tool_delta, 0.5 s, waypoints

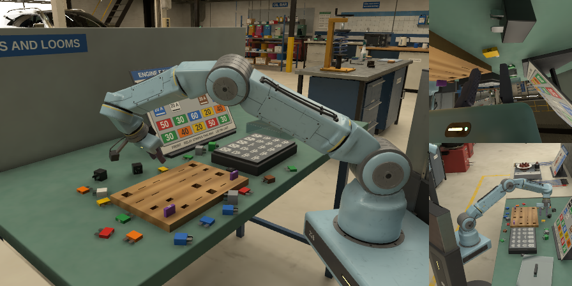R -183 376 974, 38 85 36, -68 -1 73, 36. Base. Camera 429, 0 33 95, 100 0 0

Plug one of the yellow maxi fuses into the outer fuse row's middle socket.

R507500539501500502501 B500500500
